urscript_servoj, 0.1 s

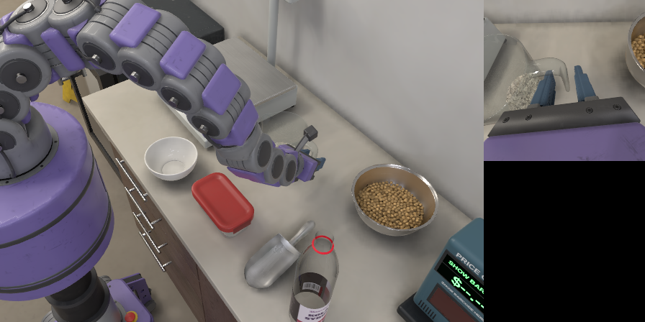R joints 18 24 27 22 88 13 17, 607 -304 92, 81 11 -57, 14 -99 1, 36. Torso joints 301. Camera -46 -759 942, 45 50 -74, 74 -68 -1
servoj([0.3145, 0.4220, 0.4680, 0.3759, 1.5367, 0.2323, 0.2952])
rq_move(157)
set_torso([0.301])

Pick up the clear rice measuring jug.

servoj([0.2774, 0.4345, 0.4640, 0.3638, 1.5717, 0.2381, 0.3154])
